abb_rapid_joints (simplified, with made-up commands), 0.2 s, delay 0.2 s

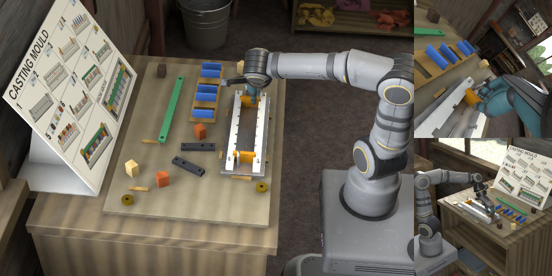R joints 64 -13 49 114 -29 69 86, 364 -155 53, -2 -1 -100, -4 -100 1, 3, tips 13 32 103, 20 47 105, 5 48 103. Torso joints 359. Base. Camera 360 1114 1112, 7 -72 -69, -100 -9 -1
MoveAbsJ [63.8,-13.1,48.7,114.3,-28.9,69.0,86.1], v10, fine, tool0;
g_MoveTo 2.6;
Set_thumb [13.1,32.4,103.4];
Set_index [20.3,47.3,104.8];
Set_middle [5.5,47.8,102.8];
Set_torso [358.7];
Set_base [0.0,0.0,0.0];

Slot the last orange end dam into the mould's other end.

MoveAbsJ [63.7,-13.0,48.5,114.1,-28.5,69.3,85.7], v10, fine, tool0;
g_MoveTo 5.0;
Set_thumb [13.1,31.4,103.4];
Set_index [20.5,49.1,104.9];
Set_middle [5.4,49.4,102.9];
Set_base [0.0,-0.1,0.0];
